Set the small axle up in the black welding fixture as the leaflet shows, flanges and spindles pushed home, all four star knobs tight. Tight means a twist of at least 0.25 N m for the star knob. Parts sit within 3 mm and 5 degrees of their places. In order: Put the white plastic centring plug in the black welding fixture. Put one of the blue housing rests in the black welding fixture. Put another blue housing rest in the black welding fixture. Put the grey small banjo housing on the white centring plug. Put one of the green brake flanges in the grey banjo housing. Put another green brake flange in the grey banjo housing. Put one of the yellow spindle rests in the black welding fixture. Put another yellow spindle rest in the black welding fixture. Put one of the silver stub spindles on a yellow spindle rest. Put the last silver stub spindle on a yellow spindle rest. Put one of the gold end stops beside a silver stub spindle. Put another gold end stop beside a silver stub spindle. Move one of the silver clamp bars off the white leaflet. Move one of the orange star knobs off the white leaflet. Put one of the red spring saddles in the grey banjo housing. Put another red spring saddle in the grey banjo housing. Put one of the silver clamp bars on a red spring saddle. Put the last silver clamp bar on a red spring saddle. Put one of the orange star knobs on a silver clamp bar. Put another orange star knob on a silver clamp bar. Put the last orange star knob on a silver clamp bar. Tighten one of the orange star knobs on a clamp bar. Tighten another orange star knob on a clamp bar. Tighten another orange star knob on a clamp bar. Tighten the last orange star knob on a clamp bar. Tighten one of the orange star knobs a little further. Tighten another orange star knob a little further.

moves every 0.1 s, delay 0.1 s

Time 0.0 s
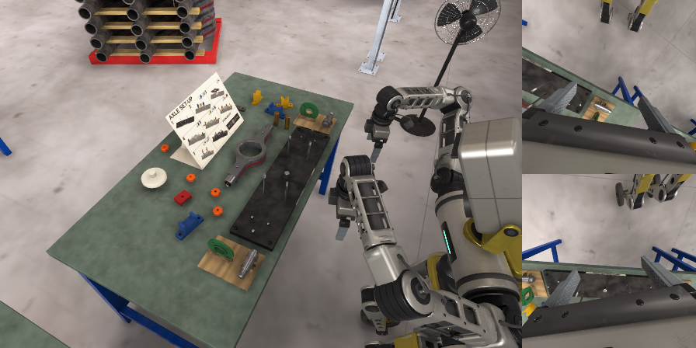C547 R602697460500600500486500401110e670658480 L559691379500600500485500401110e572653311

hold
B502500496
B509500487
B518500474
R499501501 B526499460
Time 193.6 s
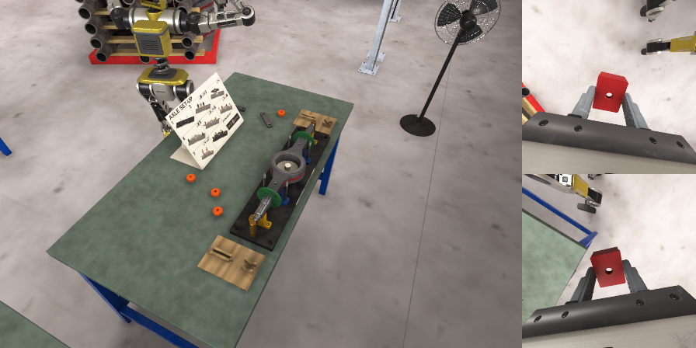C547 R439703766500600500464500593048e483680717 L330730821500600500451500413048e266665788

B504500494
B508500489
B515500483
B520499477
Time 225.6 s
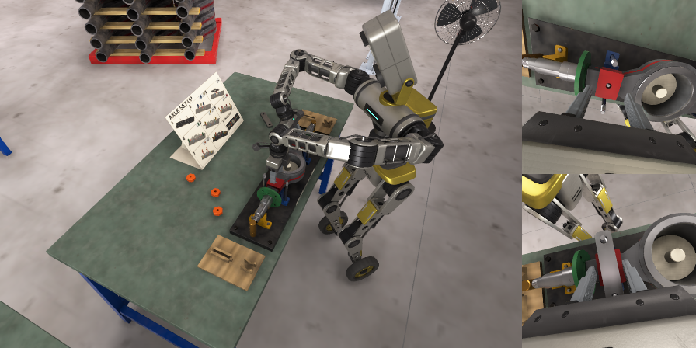C547 R547742525547586478456501410047e547686604 L519738464499600500544500590058e580669427

R488474528508509504514
R483489539508510504500
R480507544508510505500e522500523
R479518546508511505500
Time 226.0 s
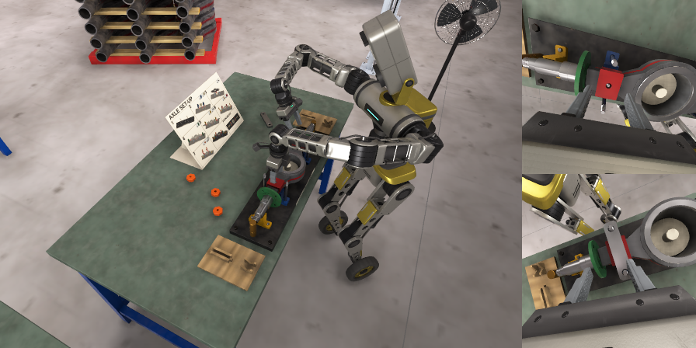C547 R542733536539590481446506416061e553683610 L519738464499600500544500590058e580669427

R479520546508511505500
R479521546508511505500
R479520546508511506500
R479520546507511507500
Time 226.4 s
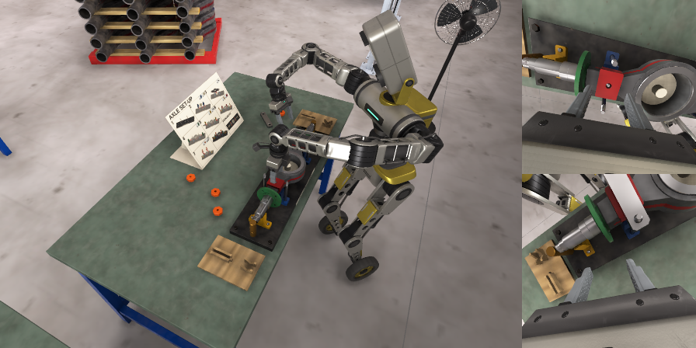C547 R533741556529595486432510428061e563685619 L519738464499600500544500590058e580669427

R479520546507511507500
R479520546506512506500
R479520545506512506500
R479519546506511507500
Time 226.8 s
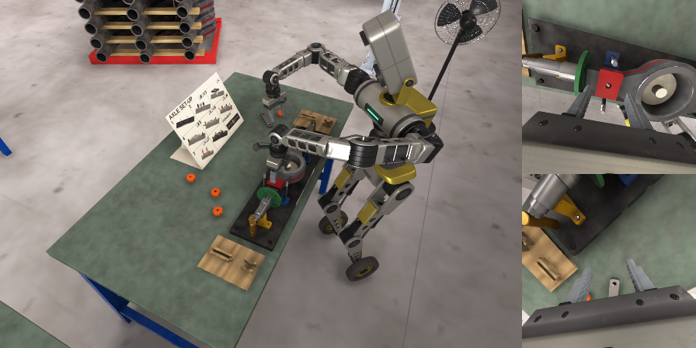C547 R523750576518598491419510442061e571688624 L519738464499600500544500590058e580669427

R480520546505511507500
R480522544505512507500
R481524540505512507500
R486523529504509506500
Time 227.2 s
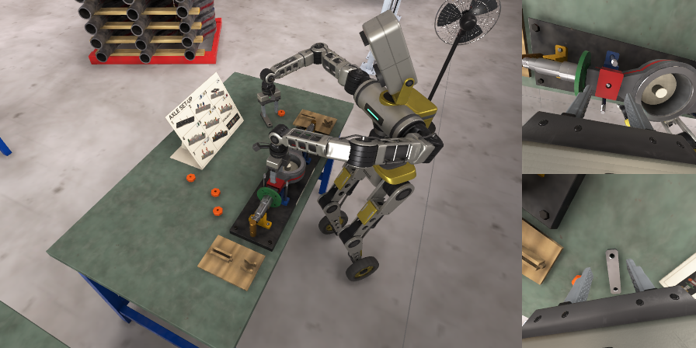C547 R514759596507600497409505458061e575689626 L519738464499600500544500590058e580669427

R492519517502506505500
R496511507501503503500
R499504502
hold
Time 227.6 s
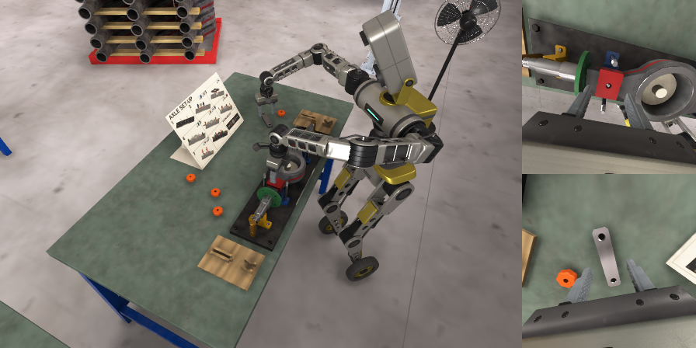C547 R510767605500600500405500468061e575690626 L519738464499600500544500590058e580669427

hold
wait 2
R501505500
R501512500
R501517500500499500500
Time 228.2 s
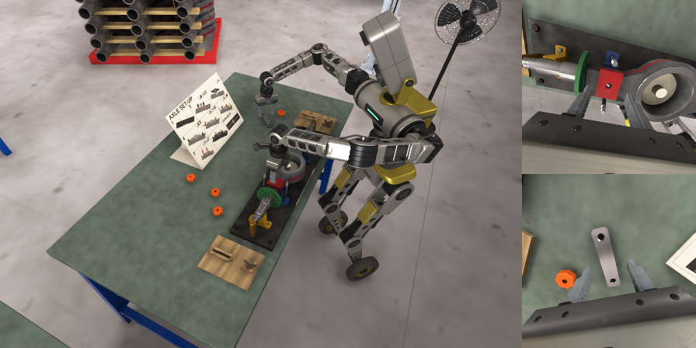C547 R510768605500600500405500468061e575690626 L519738464499600500544500590058e580669427

R501519500
R501516500
R501511500
R500505500
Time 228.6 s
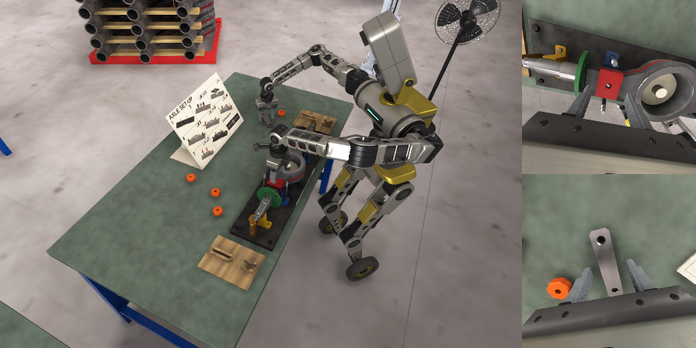C547 R510776605500600500406500467061e573691625 L519738464499600500544500590058e580669427

hold
R500500500
R500500500500500500460
R500500501500500500460
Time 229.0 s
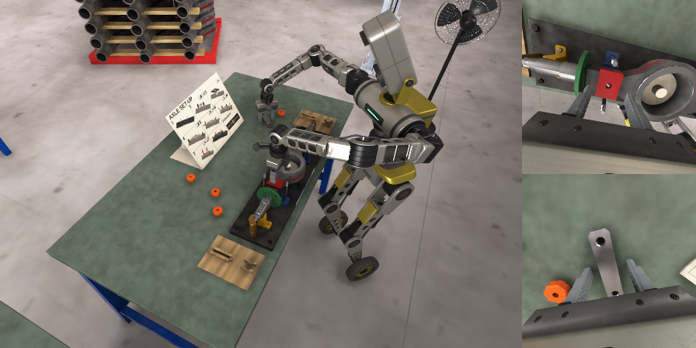C547 R510777605500600500406500467061e572691625 L519738464499600500544500590058e580669427

R500500500500500500460
R500500500
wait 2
R500490500 L500498499
R499480498500499500500 L500496499
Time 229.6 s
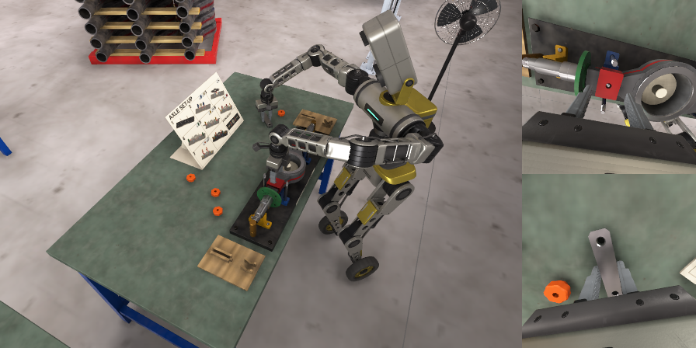C547 R510777605500600500406500467030e572691625 L519738464499600500544500590058e580669427

R494472484500497501500 L502494497
R489469470500494500500 L502494495
R485470460500492500500 L503494492
R484476456500492500500 L504495489
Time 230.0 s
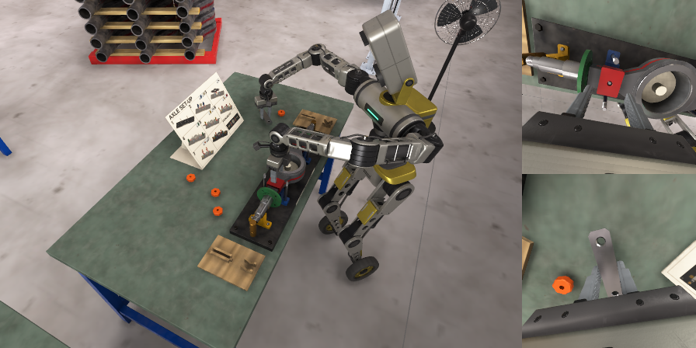C547 R508767599500600500407500462030e572690625 L519736463499600500544500590058e581668426

R485479454500493500500 L505496486
R485479453500493500500 L506497483
R487480452499492500500 L506497481
R491482452499492500500e475494479 L507498481
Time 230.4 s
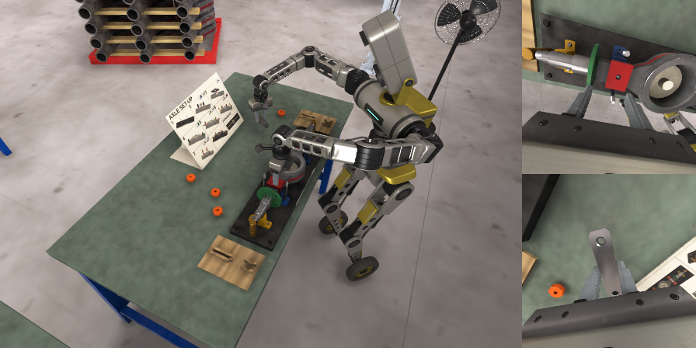C547 R501757579500600501412500452030e561689618 L521734457499600500544500590058e584666421

R495483451500492501500e477493477 L507500481
R498484450500493501500e478493475 L507500481
R501485450500493500500 L507501480
R503486450500492500500 L507500480
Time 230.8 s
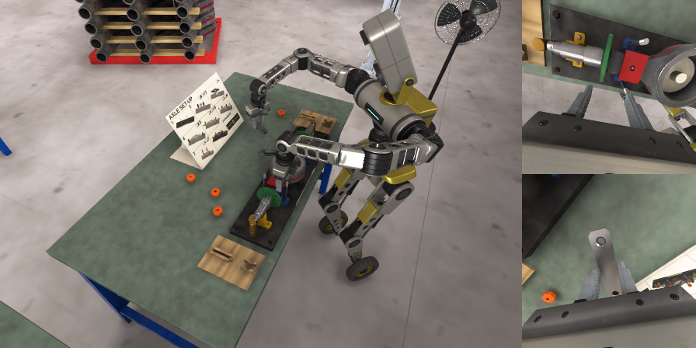C547 R499750557500600500419500442030e550687607 L524733449499600500544500590058e588666415

R506487450499492500500 L507500481
R509488450499493500500 L507501481
R510489450500493500500 L507501481
R511489450500492500500 L507501481
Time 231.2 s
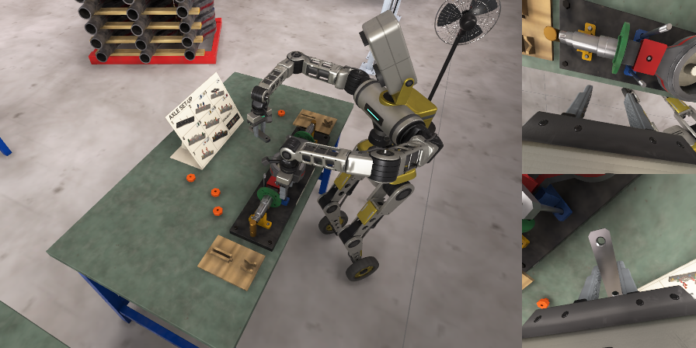C547 R502745535500600500426500433030e542685595 L527734440499600500544500590058e592666409

R511489450499492500500e486493465 L507500480
R511489451500492500500e488492463 L507500480
R511489451500493500500e489494459 L507501481
R511490450500493500500e492495459 L507501481
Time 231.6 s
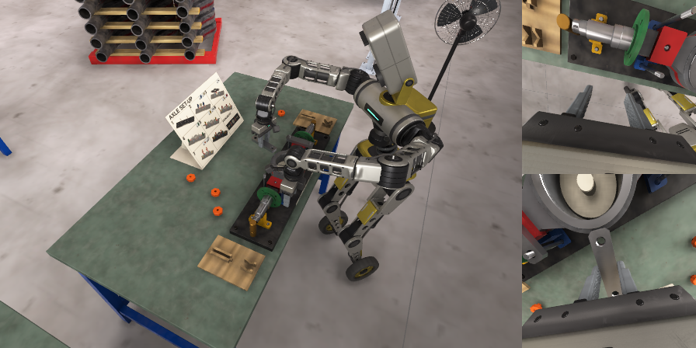C547 R507740510500600500436500423030e535682574 L531734430499600500544500590058e598666403

R512490450499492500500e494496457 L507500481
R512489450499492501500e497496457 L507501481
R511489450500493501500e500495454 L507500482
R511489450500493500500e504495454 L506500484
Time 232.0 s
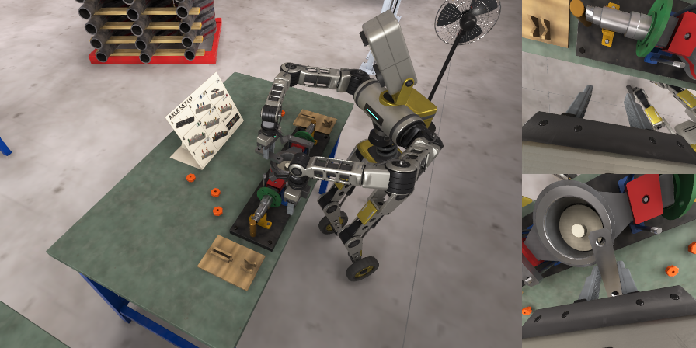C547 R512736491500600500444500417030e533681560 L533734423499600500544500590058e601667400

R511491451499492500500e507495454 L505500486
R510495454499492501500 L504500489
R508503466500495501500 L503500492
R505509480500497500500 L502500494
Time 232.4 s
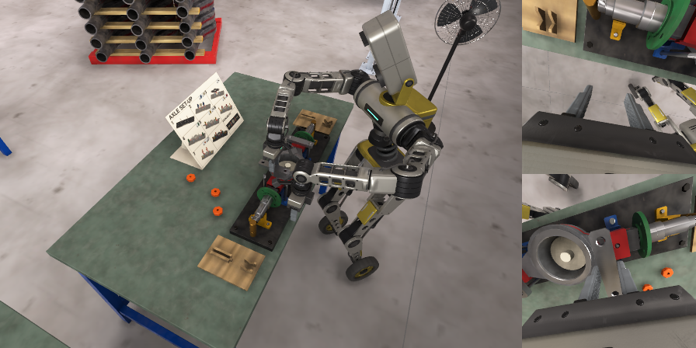C547 R517733469500600500454499411030e536679539 L536734417499600500544500590058e605667397

R502507492
R500502498
hold
hold
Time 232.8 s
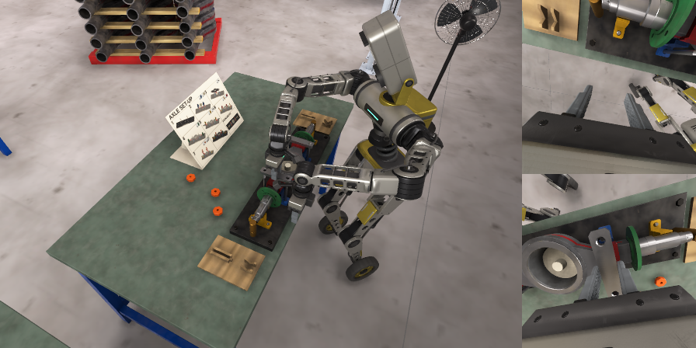C547 R518736464500600500456500410030e538681533 L536734415499600500544500590058e606668396

hold
R500501501
R500503501501500500500
R499504500
R500504500
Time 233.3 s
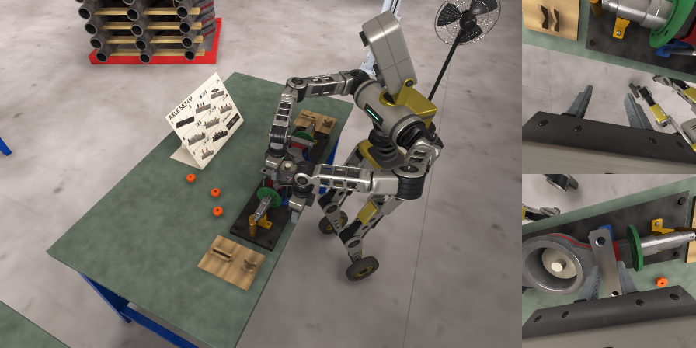C547 R518737464500600500456500410030e538681533 L536734415499600500544500590058e606668396

R500505500
R500505500
R500504500
R500503500
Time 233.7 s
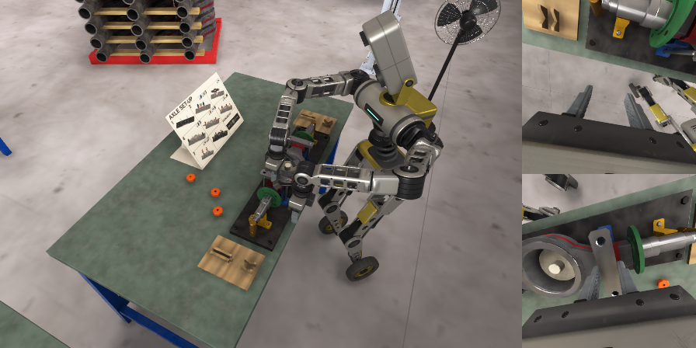C547 R518740464500600500456500410030e538683533 L536734415499600500544500590058e606668396

hold
hold
R500499500
R500503500
R500507500
